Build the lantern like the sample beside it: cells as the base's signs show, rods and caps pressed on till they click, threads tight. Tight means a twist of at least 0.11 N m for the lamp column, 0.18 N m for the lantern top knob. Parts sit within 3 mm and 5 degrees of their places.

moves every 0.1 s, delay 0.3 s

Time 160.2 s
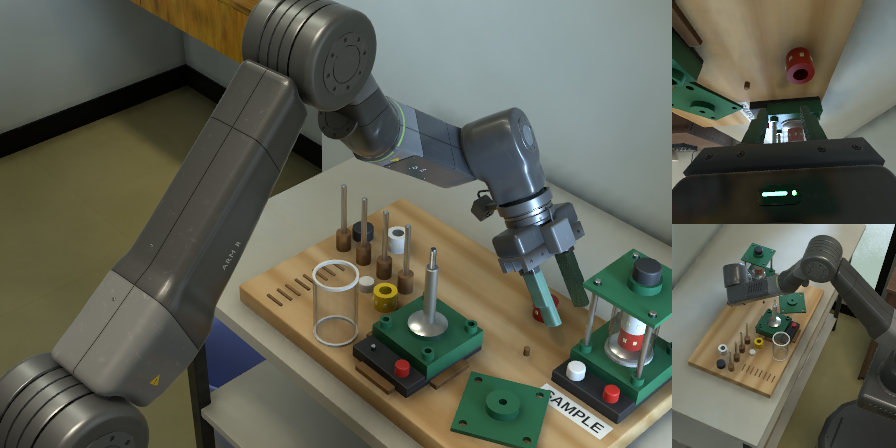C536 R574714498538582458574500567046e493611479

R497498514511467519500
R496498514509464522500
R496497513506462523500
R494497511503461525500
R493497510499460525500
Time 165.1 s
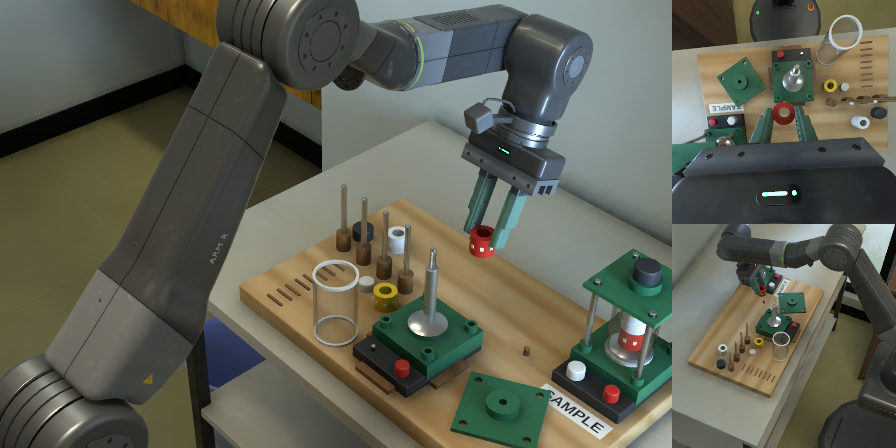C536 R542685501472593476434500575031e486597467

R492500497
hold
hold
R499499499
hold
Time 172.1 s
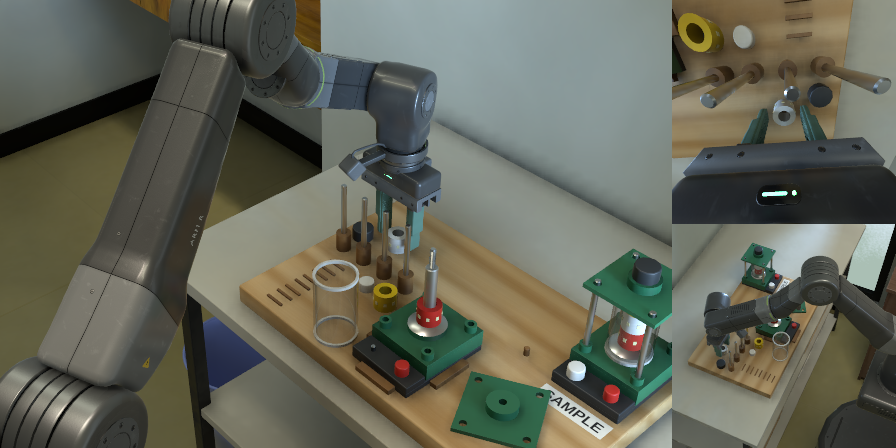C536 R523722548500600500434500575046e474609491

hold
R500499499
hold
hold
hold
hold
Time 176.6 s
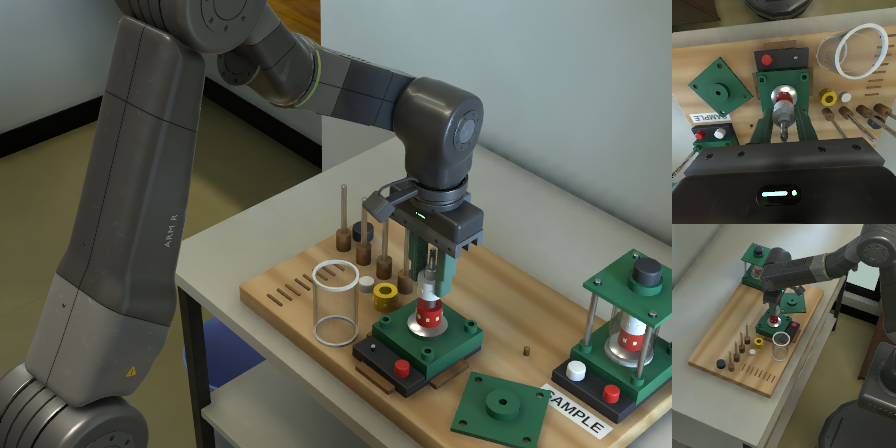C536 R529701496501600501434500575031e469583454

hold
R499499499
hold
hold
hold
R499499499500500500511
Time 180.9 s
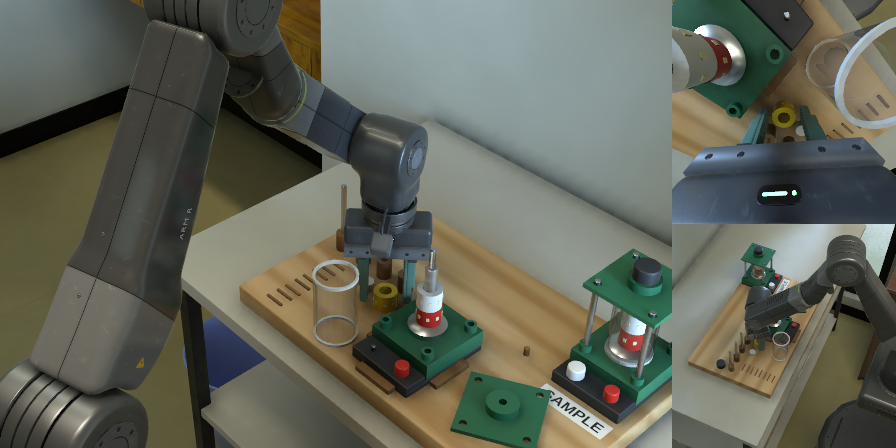C536 R517723517500600500400500507046e472594475

hold
hold
hold
R499499499500500500490
hold
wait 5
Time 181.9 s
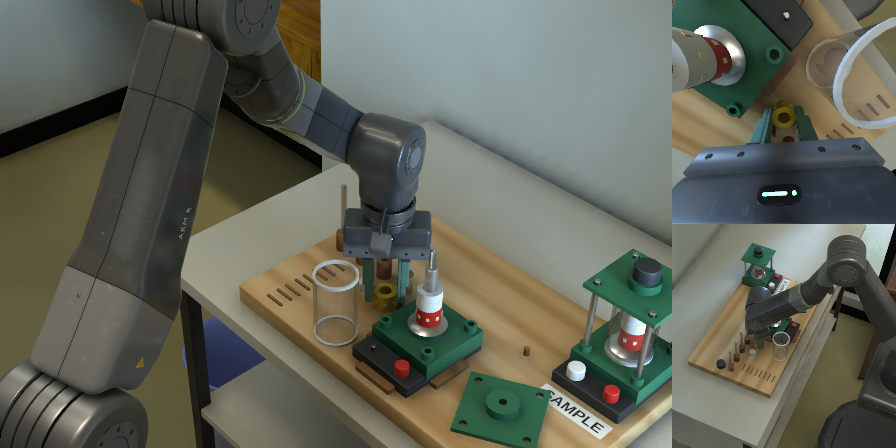C536 R517723517500600500400500507031e471594475

R500492499
R500483499
R500470498
R501460497
R503454494
R505454491
R507457487
R510461483
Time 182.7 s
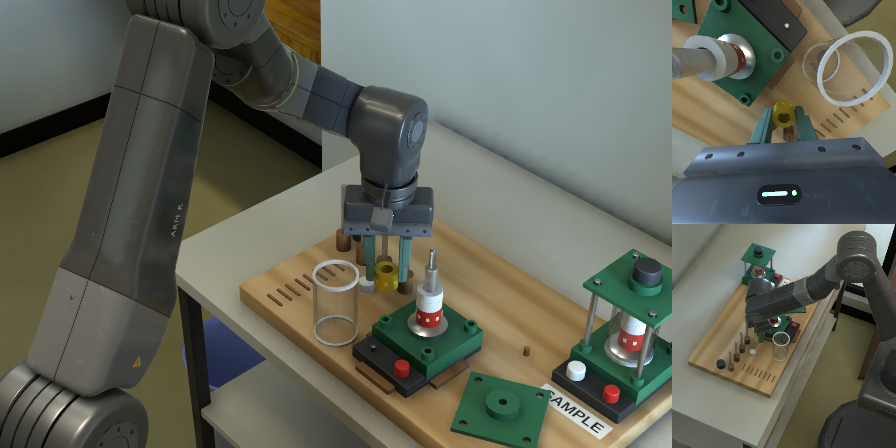C536 R517711516500600500400500507031e468589469

R513464477
R516467473
R517472472
R515479473
R511490479
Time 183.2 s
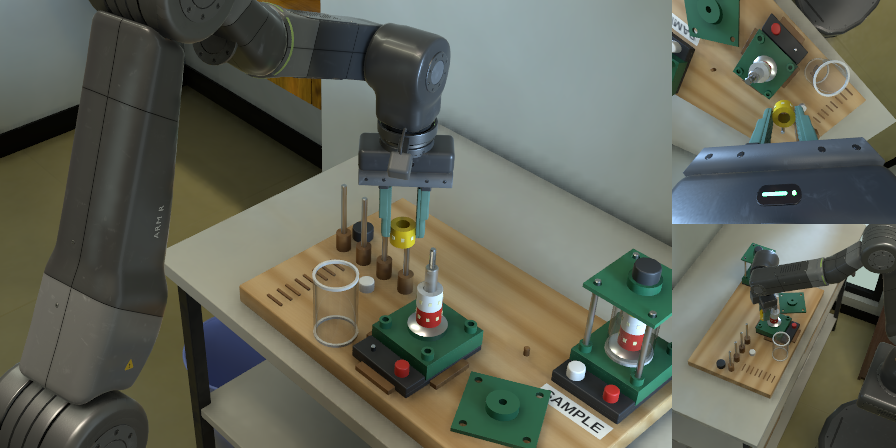C536 R522688508500600500400500507031e463581455

R507498487
R503501494
hold
hold
hold
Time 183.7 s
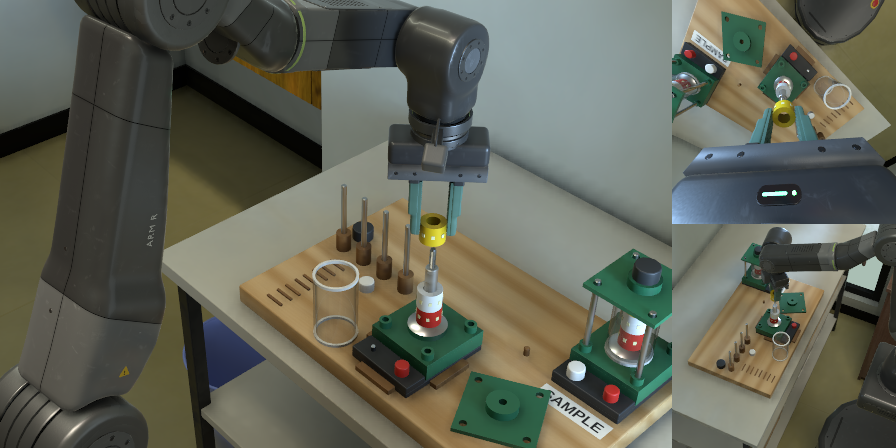C536 R529679496500600500400500507031e463578447

R499502499501500500500
R499504499
R499506500
R499507500
R499508500
R500509499
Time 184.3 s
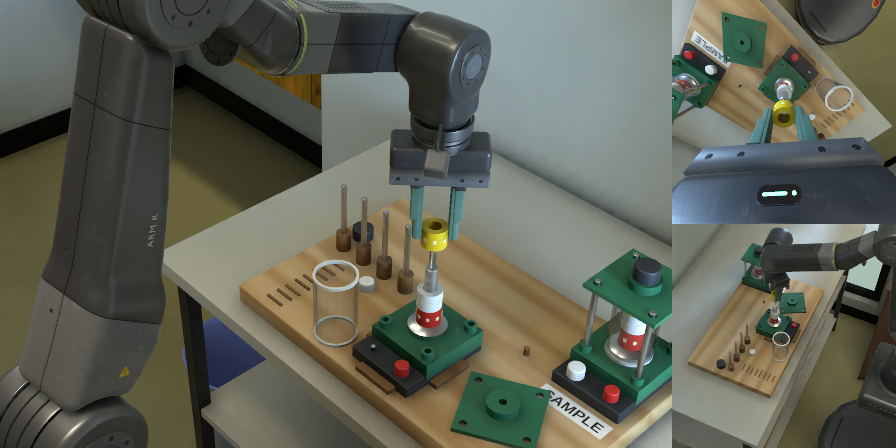C536 R529681496500600500400500507031e463578447

R500517499
R499525499
R499528499
R499526499
R499518499
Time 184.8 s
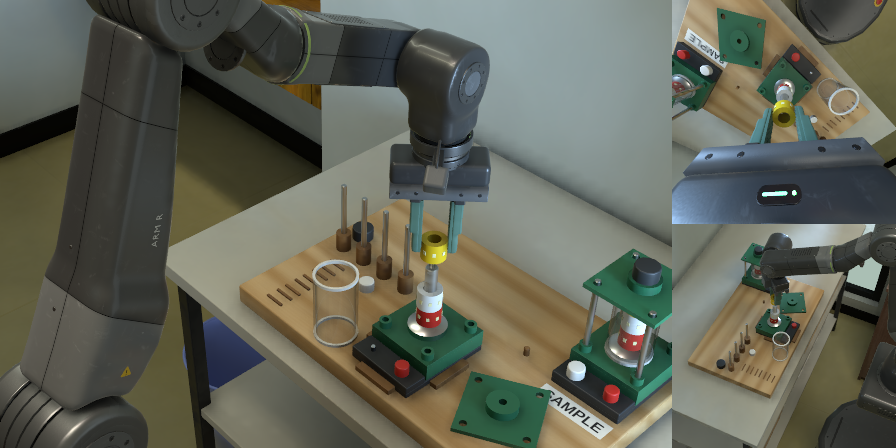C536 R529687496500600500400500507031e465580449

R499508499
hold
R499501499
hold
hold
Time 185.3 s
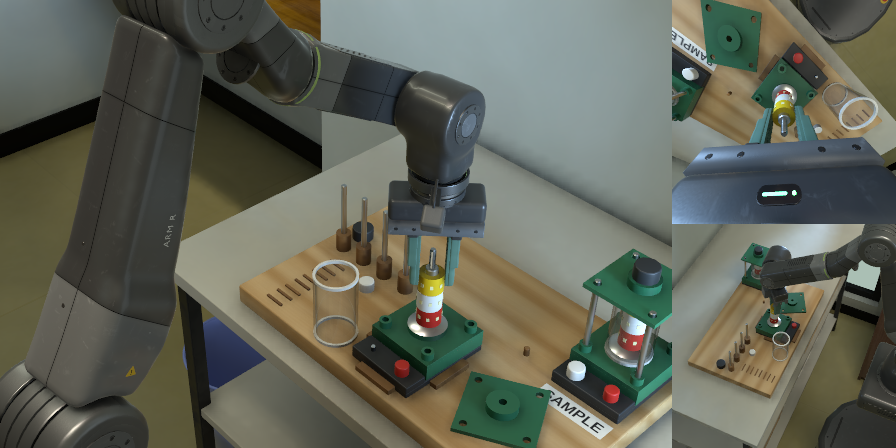C536 R529698496500600501400500507031e469582454

R499499499
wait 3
R500499500500500500511
hold
R499500499
hold
R499496499
R499488499
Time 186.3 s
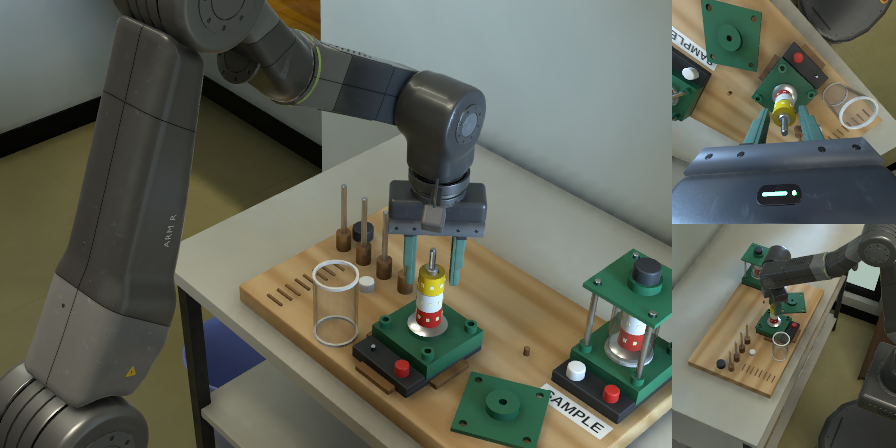C536 R529698496500600500400500507042e469583454

R499478499500500500482
R499466499
R499463501
R499472504500502500500
R498485512500508500500
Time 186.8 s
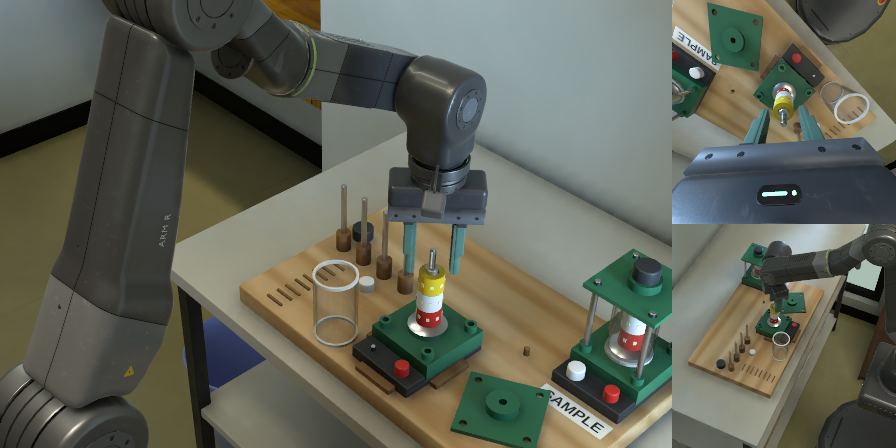C536 R529691496500600500400500507042e467581452

R495498523500515500500
R493508532500523500500
R493515538500530500500
R492518539500534500500
R492520537500533500500
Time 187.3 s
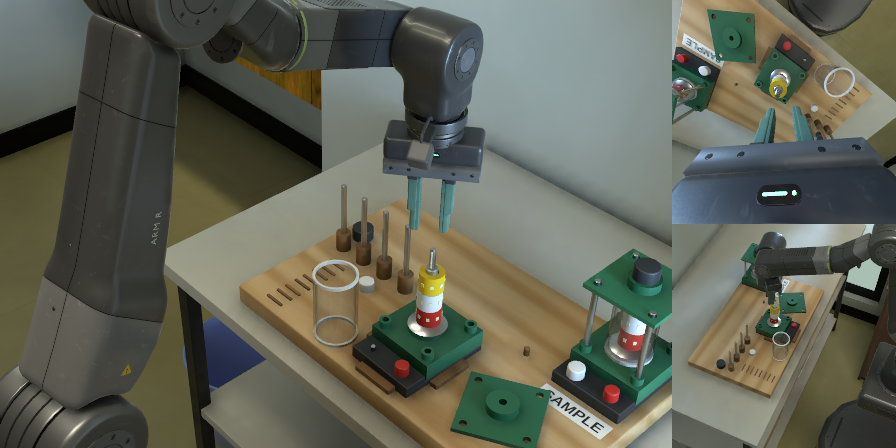C536 R528682503500600500403500523024e464580450

R494520531501527500500
R496518521501518500500
R497513510501510500500
hold
R499500500
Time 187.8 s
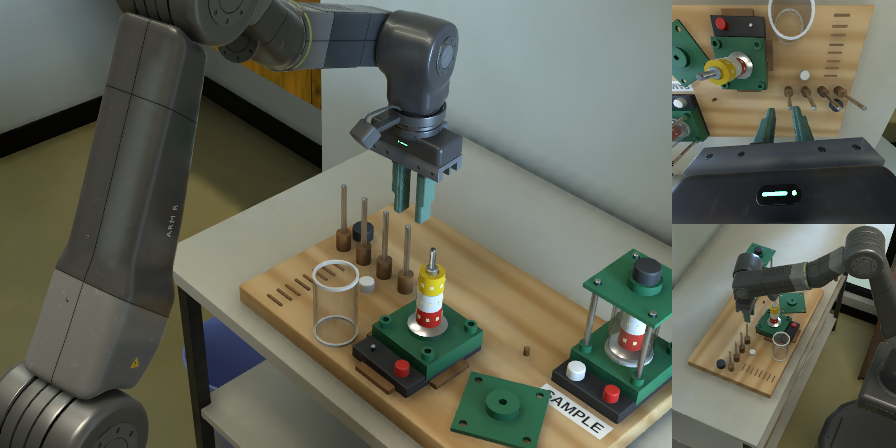C536 R524693523500600500430500571024e467587465

R500499499500500500500
hold
R500502499
R500508499
R500515499
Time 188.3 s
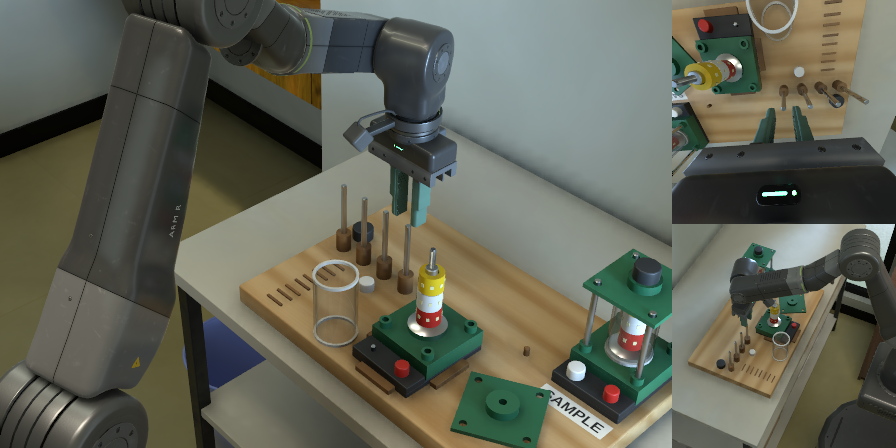C536 R524695525500600500434500575024e468589468

R500523499
R499525498
R499520498
R499512499
R499505499
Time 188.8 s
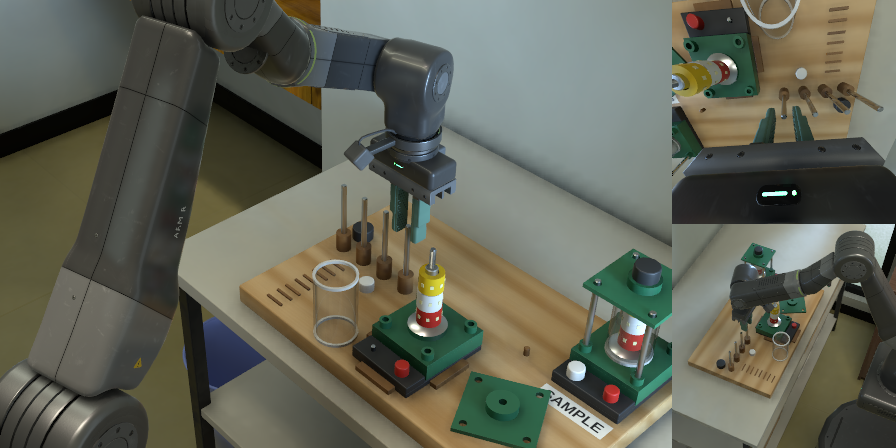C536 R524703525500600500434500575024e470591471

hold
R500499499500500500476
hold
hold
hold
hold
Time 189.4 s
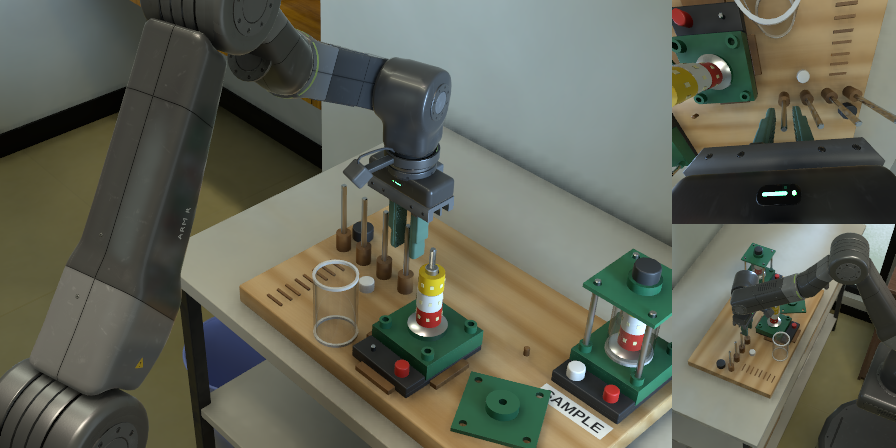C536 R524708525500600500434500575024e471593473

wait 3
R500490499
R500480499
R499471498
R498468496
R492474486
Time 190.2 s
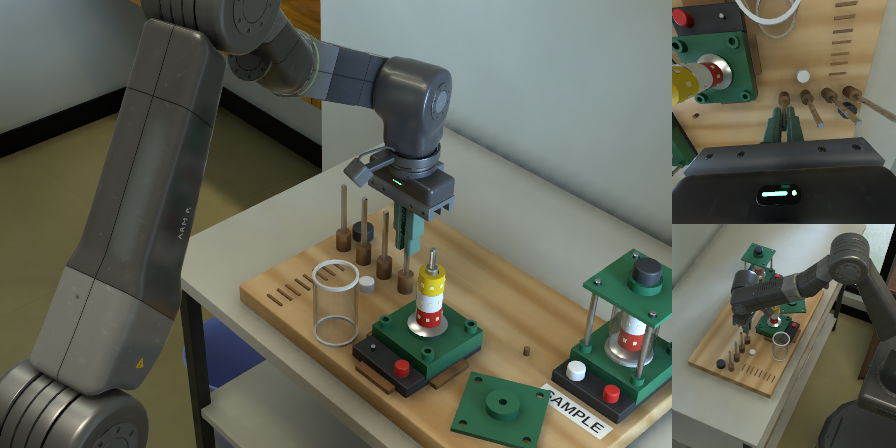C536 R524707525500600500434500575007e471593472

R486483473
R485490459
R488494450
R497496447
R507496447
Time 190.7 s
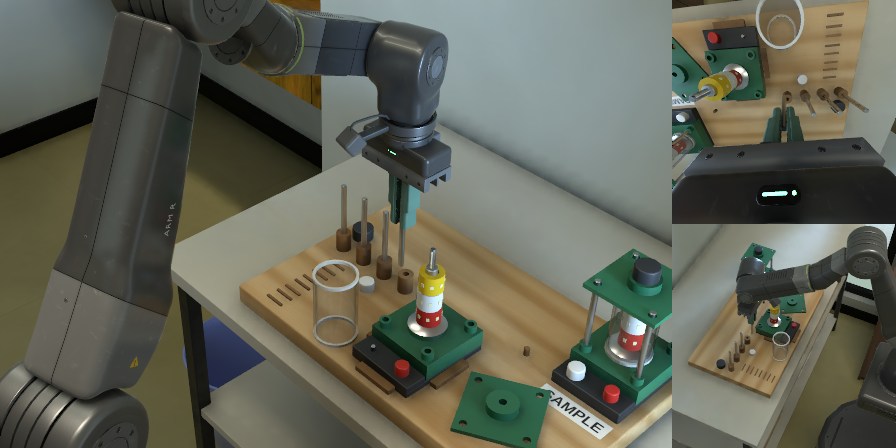C536 R521694519500600500434500575007e465585463

R518498451
R523500458
R520506471
R514509483
R507507493
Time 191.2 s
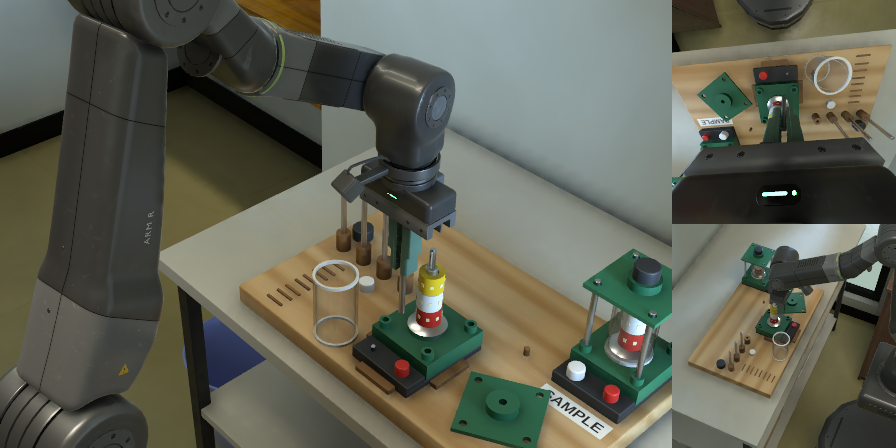C536 R522691491500600500434500575007e462578447

R501502498
hold
hold
R499501500
R499504500
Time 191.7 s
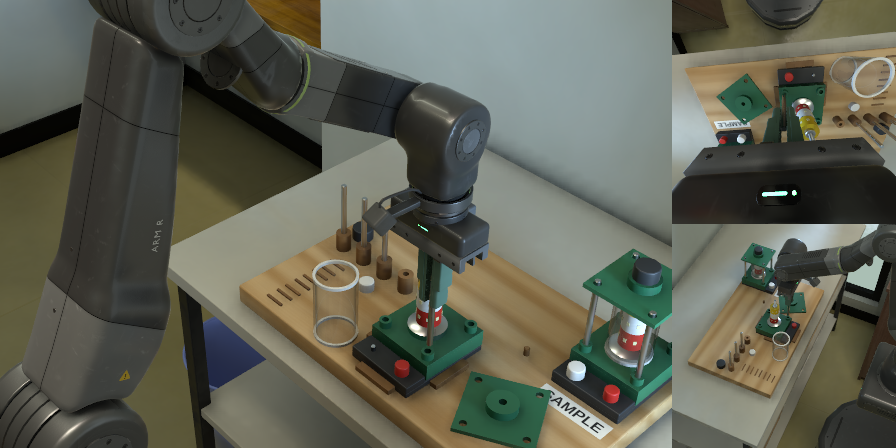C536 R528695483500600500434500575007e465579446

R499506500
R499507500
R499508499
R499509499
R499508500
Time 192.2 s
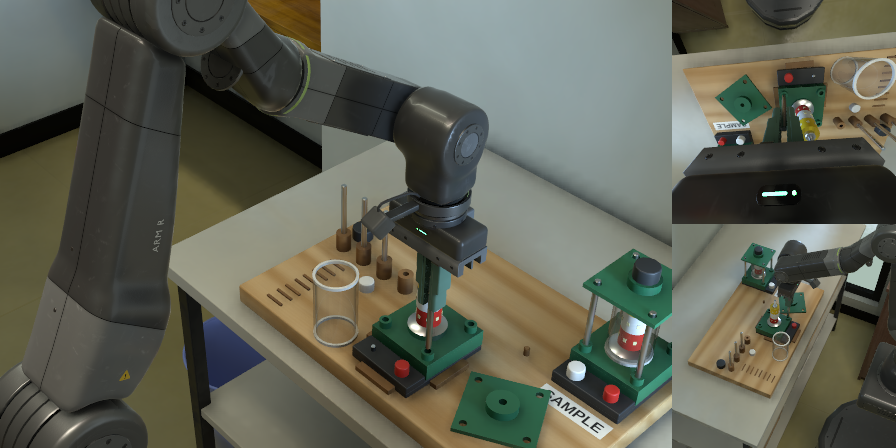C536 R528696483500600500434500575007e466579446

R500506500
R499507499
R499510499
R499511499
R499509499
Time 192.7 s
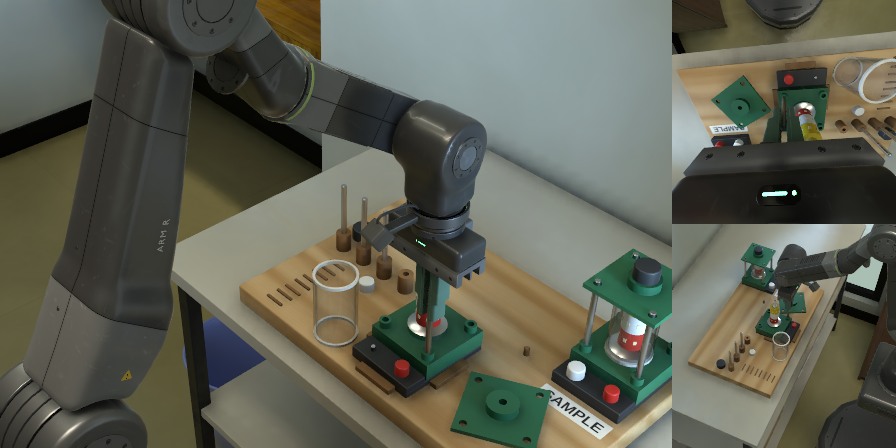C536 R528700483500600500434500575007e468580448

R499503499
R499499499
R499498499
hold
hold
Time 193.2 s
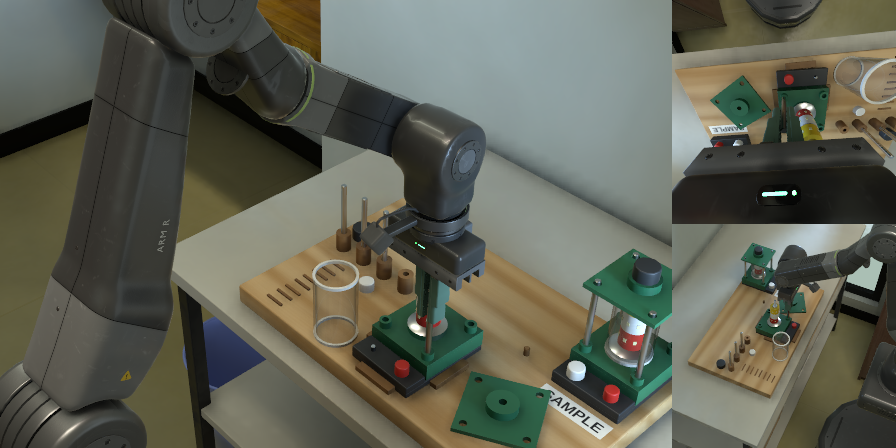C536 R528701483501600500434500575007e468580448

R499498499500500501513
hold
hold
hold
R499499499500500500500
hold
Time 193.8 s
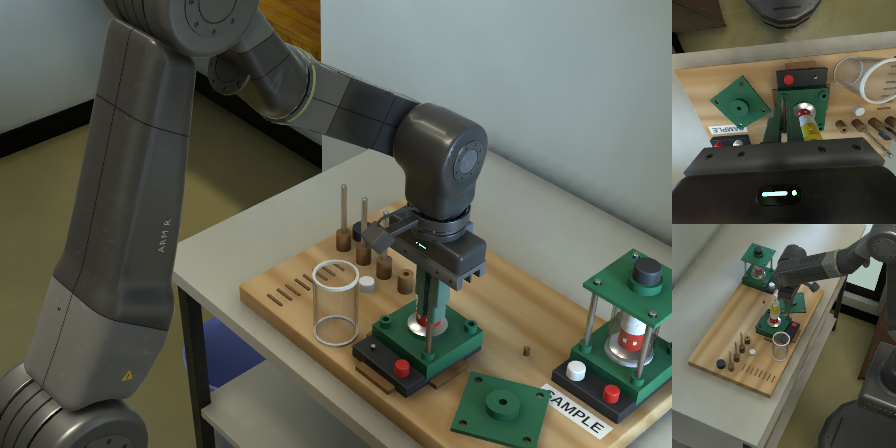C536 R528701483500600500434500575008e468580448

R499495500
R499488500
R499476500500500500504
R500465499
R498463503
R496469511
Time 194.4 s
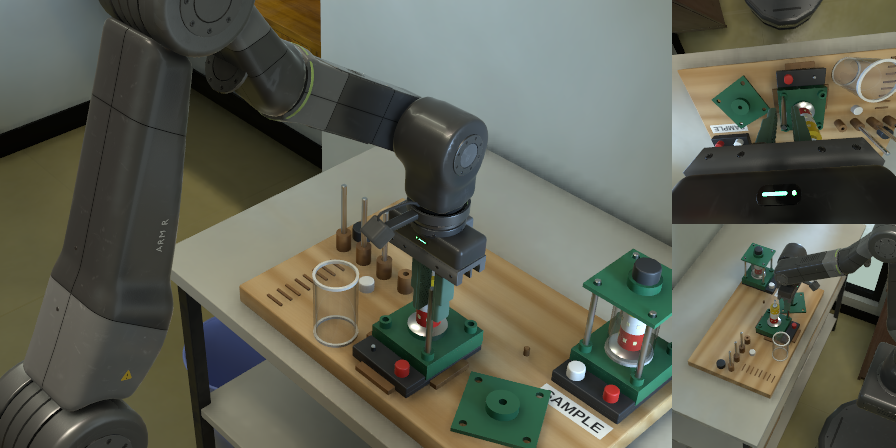C536 R528698483500600500434500575020e467579447

R494481522
R492495534
R490505544
R488510551
R487513553
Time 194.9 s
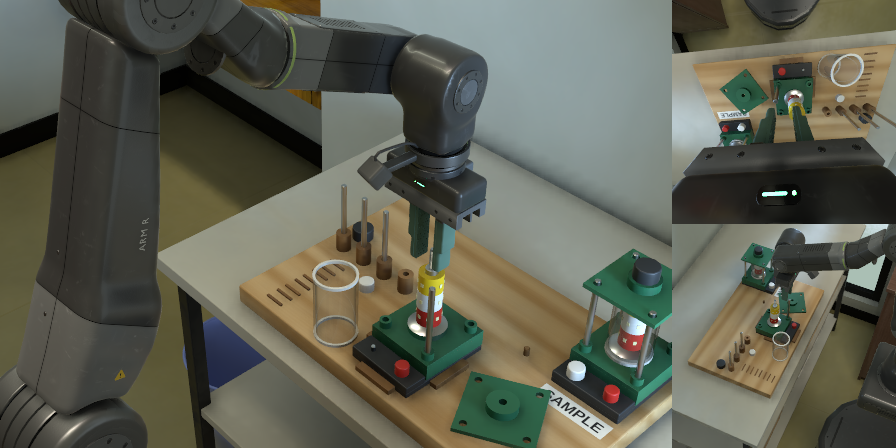C536 R527682488500600500434500575024e461577443

R487513554
R487513552
R488514547
R491515536
R495514521
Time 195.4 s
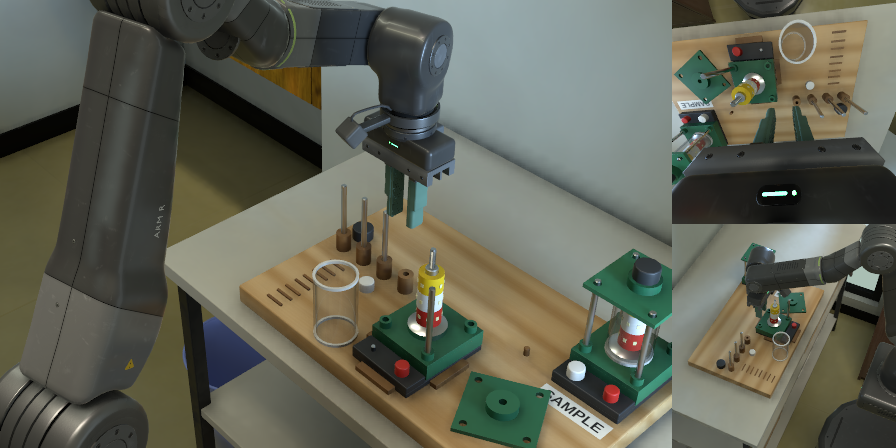C536 R521687516500600499434500575024e464583459

R497510509
R499504502
hold
hold
hold
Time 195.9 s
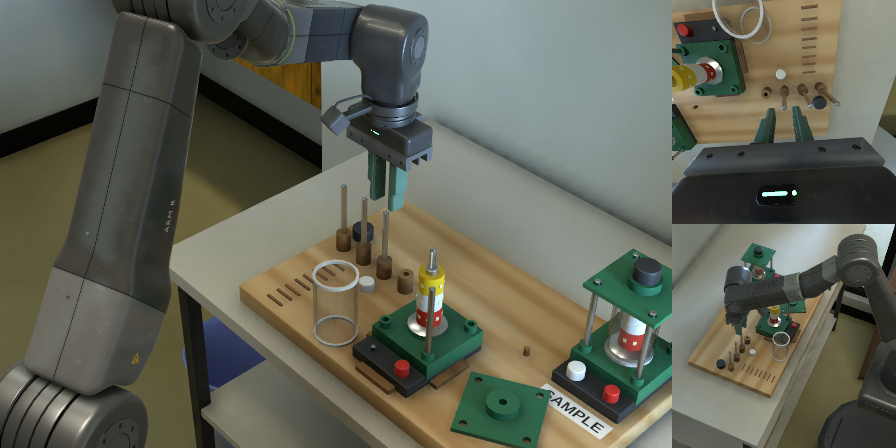C536 R517695533500600500434500575024e465590471

R500506498
R500514498
R500522499
R500526499
R500522498
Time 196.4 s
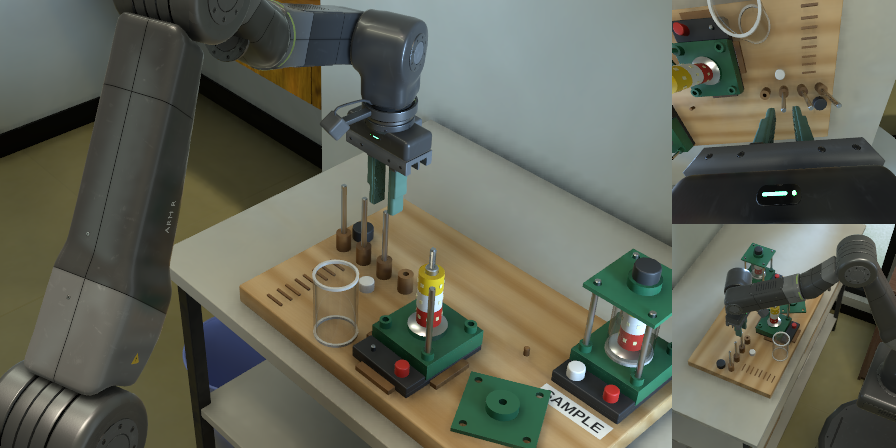C536 R517697533500600500434500575024e465590472

R500514498
R499507499
R499502499
hold
R500499499500500500476
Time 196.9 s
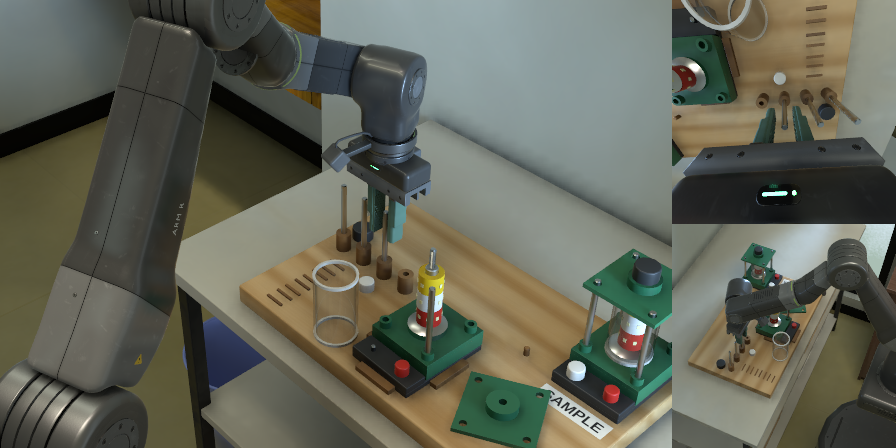C536 R517708532500600500434500575024e468594476

R500499499
hold
hold
hold
hold
hold
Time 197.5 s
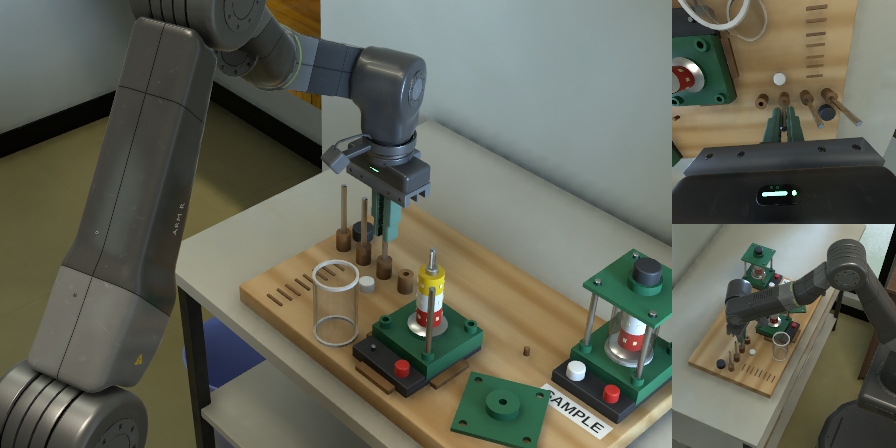C536 R517708533500600500434500575007e468594476

hold
R500491499
R500481499
R500472499
R500470497
R506475490
R513483481
R521491468
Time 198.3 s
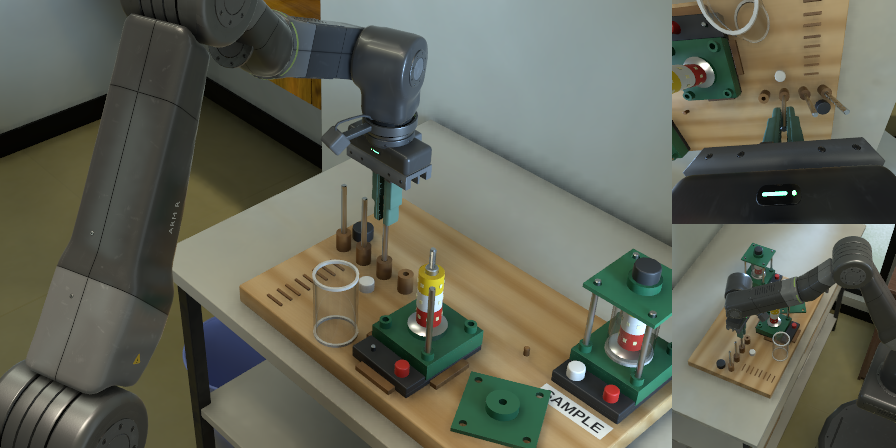C536 R517700532500600500434500575007e467592474

R528498458
R532500453
R532501452
R530501454
R527500460
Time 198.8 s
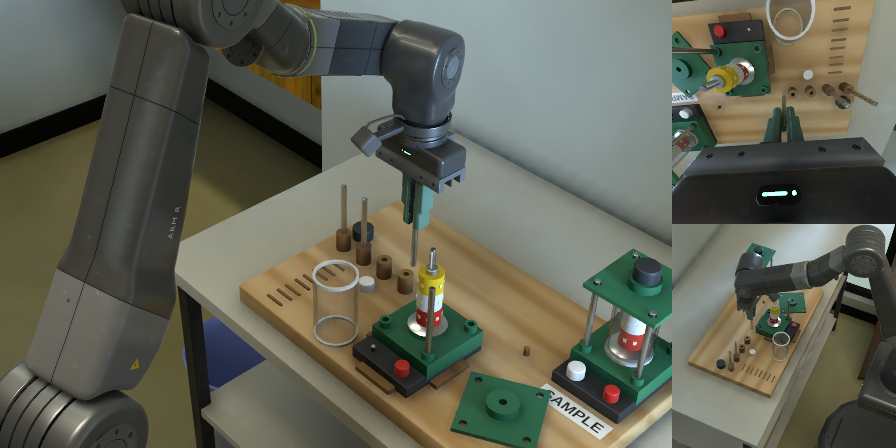C536 R528694517499600500434499575007e468587465

R520500470
R513500480
R506500490
hold
hold
